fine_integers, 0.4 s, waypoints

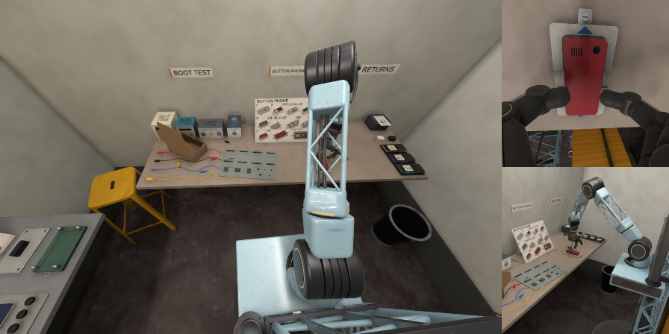R 651 -320 849, -5 -9 -99, -5 -99 9, 36, tips 0 -31 158, 30 125 157, 0 28 160, -30 125 157. Camera 15 196 1639, 61 -6 -79, -9 -100 0
65136,-32036,84866,30468,-780,-753,3562,0,-3075,15798,3034,12485,15685,0,2818,16001,-3034,12472,15682

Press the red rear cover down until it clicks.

65155,-32018,86168,30468,-769,-757,4983,0,-3879,16091,3034,12494,15715,0,3656,16304,-3034,12446,15717
